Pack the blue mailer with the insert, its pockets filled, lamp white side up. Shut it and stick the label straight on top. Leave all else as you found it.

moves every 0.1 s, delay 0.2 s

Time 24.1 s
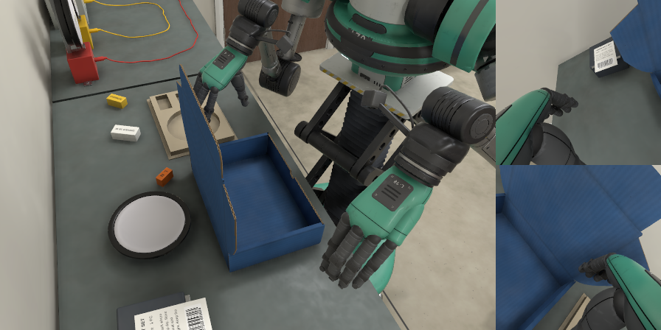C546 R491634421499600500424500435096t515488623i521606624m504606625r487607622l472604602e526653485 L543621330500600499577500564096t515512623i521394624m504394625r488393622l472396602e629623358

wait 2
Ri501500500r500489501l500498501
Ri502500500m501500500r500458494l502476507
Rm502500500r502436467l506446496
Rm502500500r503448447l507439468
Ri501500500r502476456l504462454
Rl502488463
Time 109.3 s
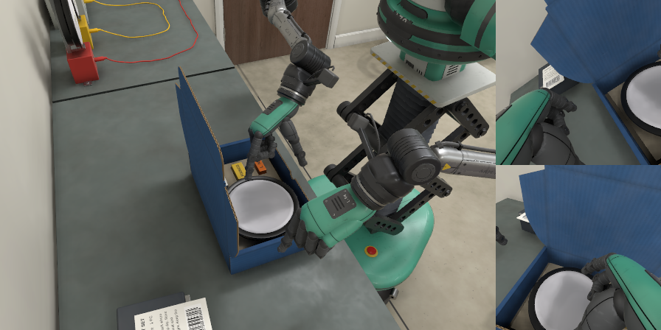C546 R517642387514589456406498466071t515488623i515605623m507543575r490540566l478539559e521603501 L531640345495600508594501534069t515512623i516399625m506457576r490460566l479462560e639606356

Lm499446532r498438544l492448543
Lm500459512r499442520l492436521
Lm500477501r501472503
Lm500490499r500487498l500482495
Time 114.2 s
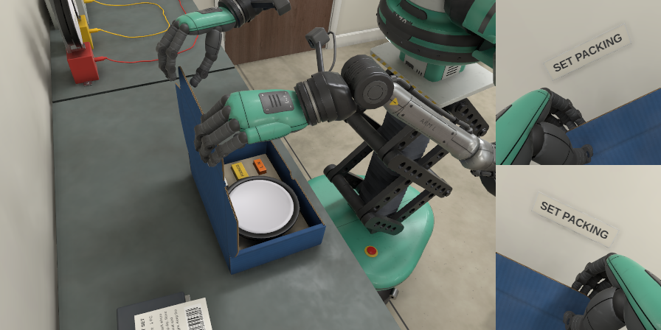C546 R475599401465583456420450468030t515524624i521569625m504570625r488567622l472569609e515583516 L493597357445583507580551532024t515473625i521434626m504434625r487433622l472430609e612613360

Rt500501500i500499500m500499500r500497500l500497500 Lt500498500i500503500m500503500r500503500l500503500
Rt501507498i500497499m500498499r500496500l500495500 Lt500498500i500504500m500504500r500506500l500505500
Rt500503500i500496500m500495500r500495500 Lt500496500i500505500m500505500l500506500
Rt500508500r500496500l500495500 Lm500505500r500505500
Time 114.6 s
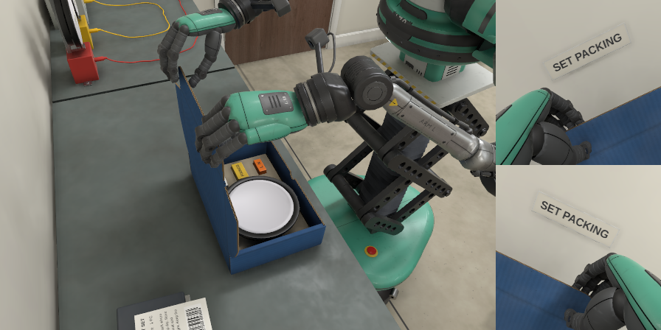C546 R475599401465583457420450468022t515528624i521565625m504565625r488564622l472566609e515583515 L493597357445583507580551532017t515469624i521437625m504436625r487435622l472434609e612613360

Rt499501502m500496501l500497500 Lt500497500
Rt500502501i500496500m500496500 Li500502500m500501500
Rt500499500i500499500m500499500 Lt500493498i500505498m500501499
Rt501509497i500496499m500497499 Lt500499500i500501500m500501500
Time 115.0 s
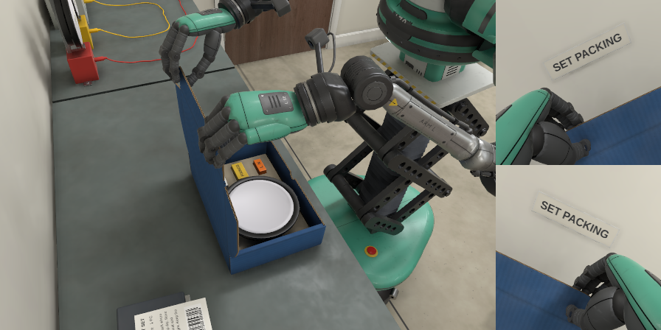C546 R475599401465583457420450468012t515534624i521561625m504560625r488559622l472560609e515583515 L492597357445583507580551532008t515466624i521442626m504442625r487442622l472440609e612613360

Rt500503500i500499500m500498500r500497500l500498500 Lt500495499i500503499m500502500r500506500l500506500
Rt500503500i500496500m500495500r500494500l500495500 Lt501489496i500506498m500503499
Rt499496501m500496500 Lt502485494i500510496m500504498
Ri500496500m500495500r500495499l501495500
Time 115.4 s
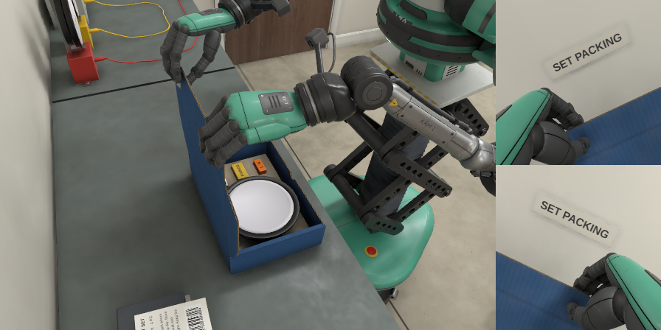C546 R475599401465583457420450468005t516537623i521558625m504557625r488558622l472559609e515583515 L492597357445583507580551532004t515463624i521443625m504443625r487443622l472441609e612613360

Ri500496500 Lt501487495i499510496m500503499r501504498l500502500
Rt500499500i500496500l500498500
Rt501505499i500499499r500497500l500497500
Rt501512497i500496498m500498499
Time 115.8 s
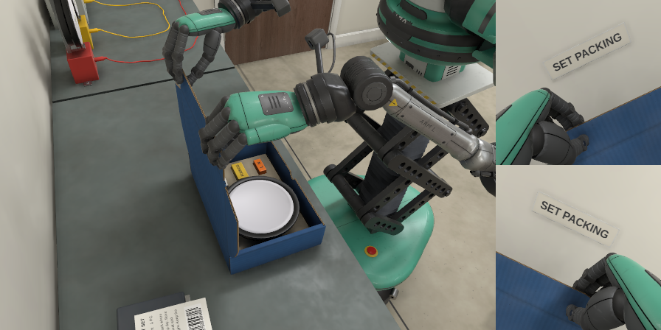C546 R474599401465583457420450468005t515533624i521555625m504552625r488551621l473554609e515583516 L493597357445583507580550532000t516460623i521445625m504445624r487447622l472446609e612613360

Rt502518494i500493497m500496498 Li500509497
Rt502518494i499492497r500497499
Ri499490496m501495497l500499500 L501499500
Rr501496498
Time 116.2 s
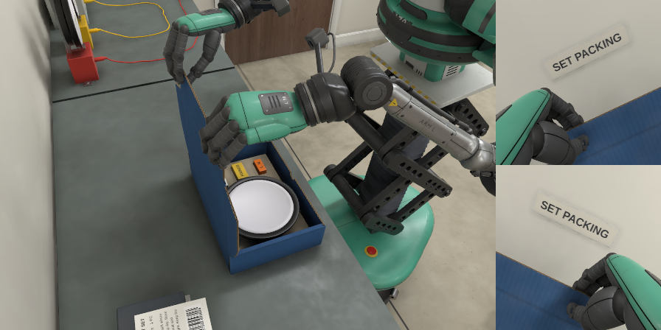C546 R475599401465583457420450468000t515537624i521554625m504551625r488550622l472551609e515583515 L492597357445583507580550532000t516460623i521445625m504446624r488448622l472447609e612613360

Rm501494497l500499500
Rt501516494m500495498
hold
R500498501
L500498501
hold
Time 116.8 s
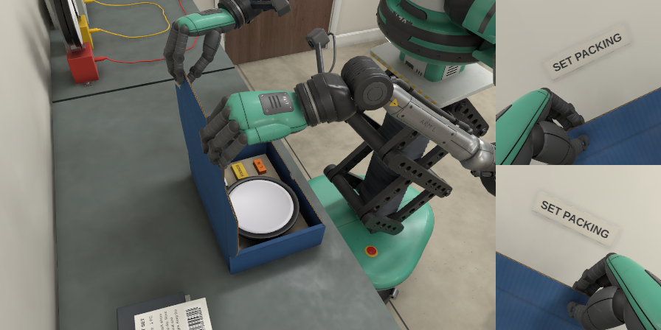C546 R475599401465583457420450468000t515538624i521553625m504550625r488549622l472549609e515583516 L493597357445583508580550532000t516460623i522445625m504446624r488448622l472447609e613613360

hold
hold
R502499501499500503500 L503500501499500503500
R504500502498500506500 L505500502498500506500
R507501504496500510500 L508501503496500510500
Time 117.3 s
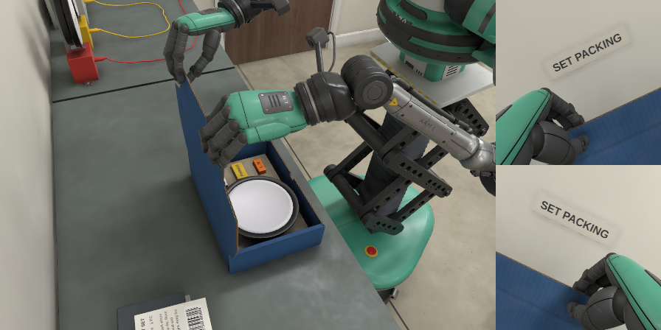C546 R475599401465583456420450468000t515538624i521553625m504550625r488549622l472549609e515583516 L492597357445583507580551532000t516460623i522445625m504446624r488448622l472447609e612613360

R510501505494500514500e500508509 L511501504494499514500
R513504506492501519500e500512510 L514503505492499519500
R515505507491501523500 L517504506491500522500
R517509508490501524500 L518508507490500524500
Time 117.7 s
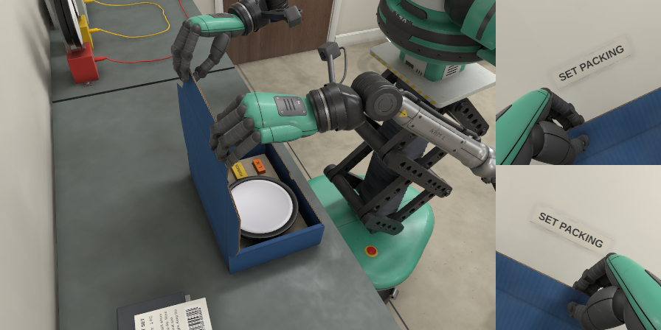C546 R477599402453574451429436471000t515537624i521553625m504550625r488549622l472549609e515586518 L495597358432573502571565529000t516460623i522445625m504446624r488448622l472447609e620616361

R515508508490500525500 L517508507490500524500
R513511507490500525500e503521501 L515511506490500524500i498511496m500503499
R510513506490501525500e503519497 L512512505489500524500
R508517505491501522500e504519494 L510516504490500522500
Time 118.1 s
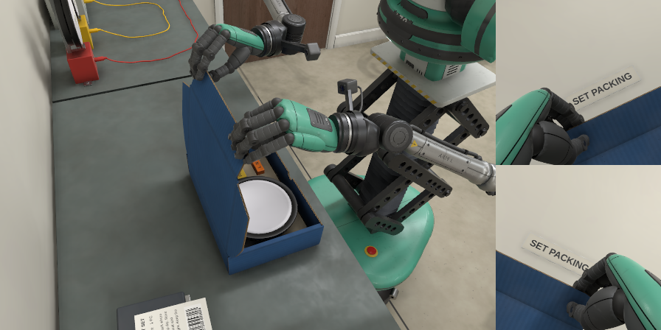C546 R484601405432547443455412482000t516537624i521554625m504550625r488549622l472549609e515594522 L501599361412547495545587518000t516460623i522444625m504446624r488448622l472447609e632629368

R506520504492501519500e505519492 L508520503492500519500
R503523503494501514500 L505522502495500514500
R500525501496500510500t499514495m501493496r501495497 L501524500497499509500
R496523499498500505500 L497522499499499505500
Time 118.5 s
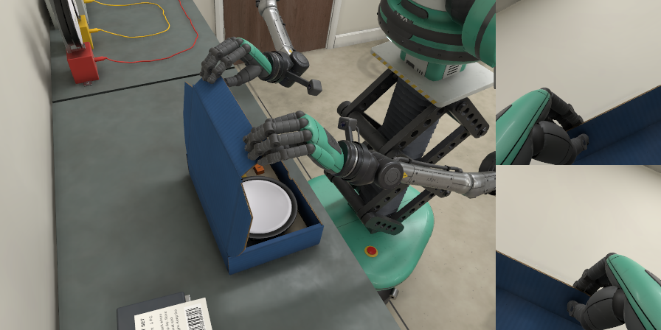C546 R488605407423517439484402493000t516539623i521553625m504551626r488551622l472549609e517601520 L506603363402517491516599506000t516459622i520445625m504446624r488447622l472447609e635643383

R494519499499501502500i499492497r501493496 L495517498500500502500
R495513499500501500500i500495498r500494497 L496510498
R496508499501501498500 Lt501485495i500507498l501501500
R496503500503500494500 L497500498503500495500
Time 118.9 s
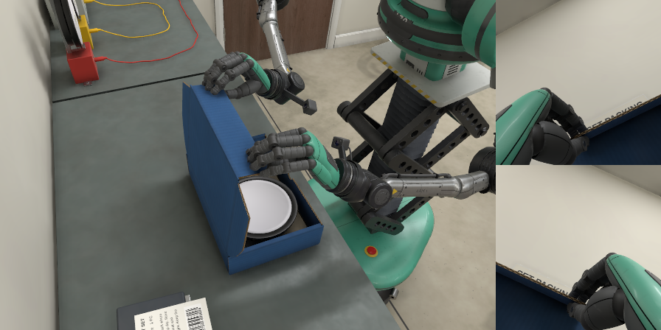C546 R488611407422508439492400497000t515537624i520551624m504552625r488552622l472549609e518605517 L506609362401509490509600503000t515461623i520447625m504446624r487446622l472447609e634647389

R494499499504500489500 L495496498505500490500
R492493499507500483500e495487509 L493489496508500484500
R491488498509501478500e494482509 L491484495510500479500
R490485497510500475500e494479508 L490482495510500476500
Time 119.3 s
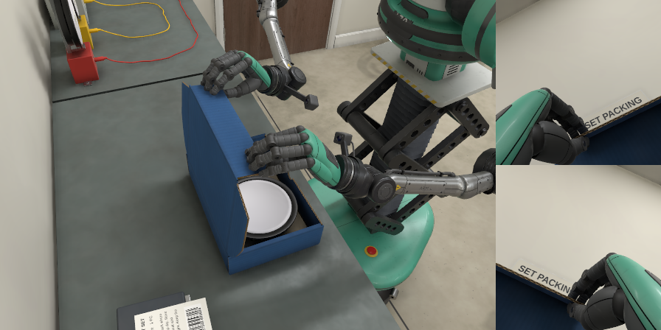C546 R488610406423517439484402494000t515537624i521551624m504552625r487552622l472549609e518605518 L505608362402517490517598506000t515461624i520448625m504446624r487446622l473448609e635646387

R489486497510500476500e495480506 L489483495510500476500
R491488497508500480500e497483503 L490486496509500481500
R493492498505500485500e498488501 L492491496506500486500
R496496499503500492500 L496495497503500492500
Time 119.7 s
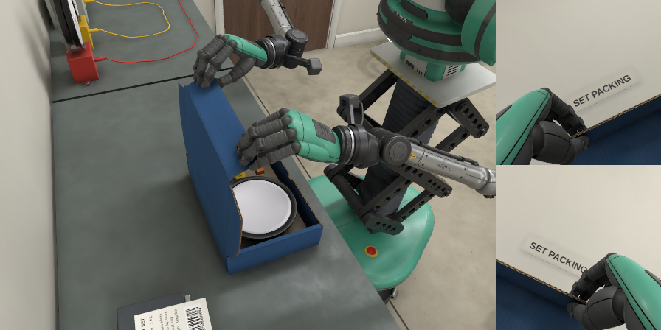C546 R484605405432547444455413481000t515538624i521551624m504551625r487551621l472549609e516597521 L502603361412548495546587518000t515461624i520448625m504446624r488447622l473448609e635634372

R499499500t500512496i499497499m500495498r501495498 Lt500488495i500505497r500503499
Rt500504499i500499500m500498499r500499499 Lt500496499i500502499m500501500r500501500
R500501500500500499500t500499500i500501500m500501500r500501500 Lt500501500i500499500m500499500r500499500
Rt500499500m500501500r500502500l500502500 Lt500502500r500499500l500498500
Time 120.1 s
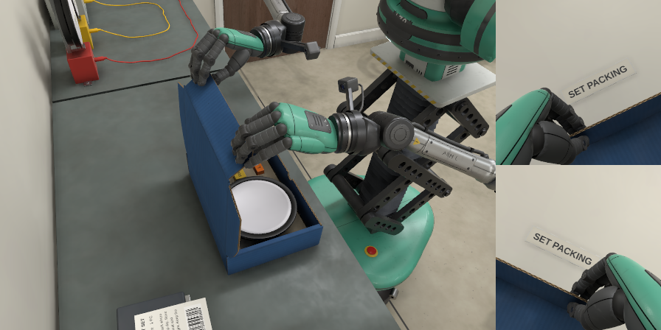C546 R483603405437556445447418478000t515538624i521551624m504551625r487551621l472549609e515594521 L501602361417556497554581521000t515460624i520447625m504446624r487447622l473448609e633626365

Rt500498500i500502500m500502500r500502500l500503500 Lt500502500i500498500m500498500r500498500l500497500
Rt500498500i500502500m500502500r500502500l500504500 Lt500502500i500498500m500497500r500497500l500496500
R500500500t500494500i500506500m500508500r500507500l500506500 Lt500505500i500493500m500494500r500493500l500494500
Rt500490500i500512501m500513500r501511500l500513500 Lt500510500i500489500m500490500r500489499l500488500
Rt500493500l500515500 Lm500491501r500492499l500490500
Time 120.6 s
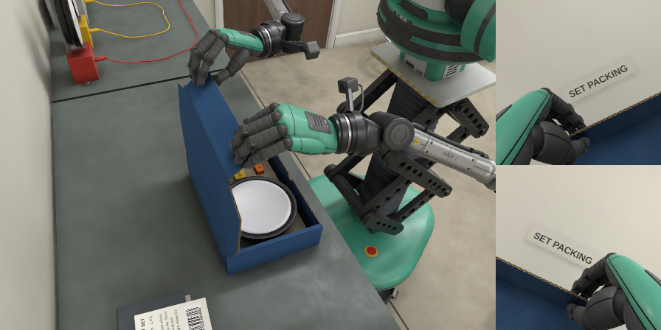C546 R483604405438556445446419478004t515535624i521554624m504554626r487554622l472553609e515594522 L501602360417556497554581521004t516464624i520444625m504443624r487444622l473445609e633626365

Rr500508500l500511500 Lr500494500l500492500
Ri500503500l500506500 Li501498500r500497500l500495500
Rr500503500
R499500502t500499500i500502500m500501500r500502500l500502500 L501500499t499502500i501497500m500498500r500497500l500496500
